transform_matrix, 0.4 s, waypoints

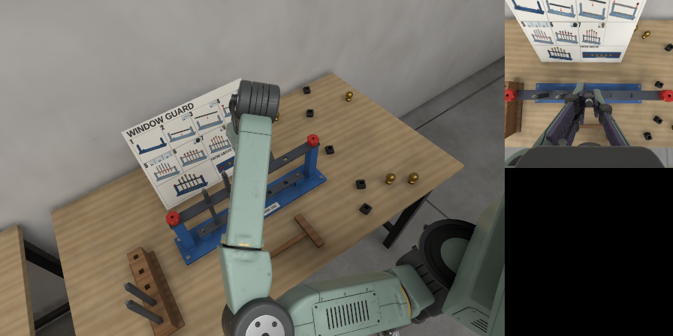R 714 -17 310, 39 -14 -91, -34 -94 0, 12. Base. Camera 350 318 874, 43 -42 -80, -78 -62 -9
matrix: 0.854 -0.341 0.394 0.714 -0.309 -0.940 -0.144 -0.017 0.420 0.001 -0.908 0.310; gripper: 0.012
base: 0.000 0.000 0.000

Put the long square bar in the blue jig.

matrix: 0.855 -0.342 0.391 0.713 -0.309 -0.940 -0.145 -0.017 0.417 0.003 -0.909 0.271; gripper: 0.000
